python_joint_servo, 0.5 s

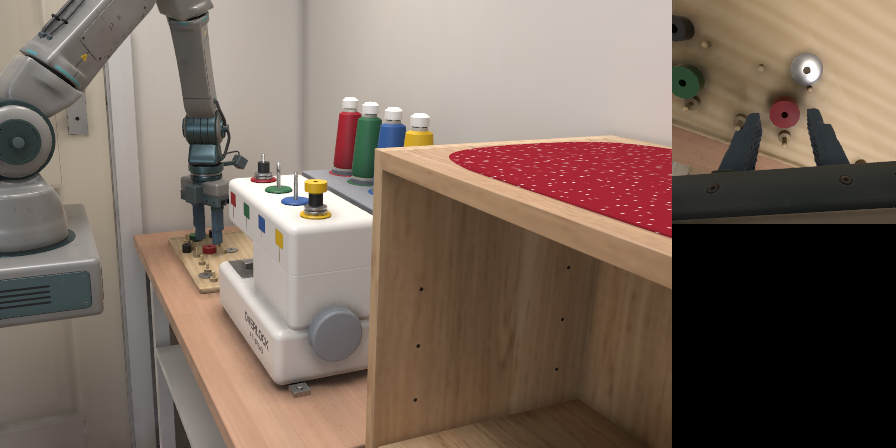R joints -15 38 22 123 -35 24 36, 405 230 746, 1 0 -100, 49 -87 0, 41. Torso joints 450. Camera 114 -1116 1160, 38 88 -27, 92 -39 2
arm.servo_j([-0.268, 0.670, 0.379, 2.152, -0.606, 0.417, 0.627])
arm.gripper.move(0.041)
torso.move(0.450)

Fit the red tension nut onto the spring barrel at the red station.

arm.servo_j([-0.310, 0.720, 0.326, 2.143, -0.637, 0.365, 0.655])
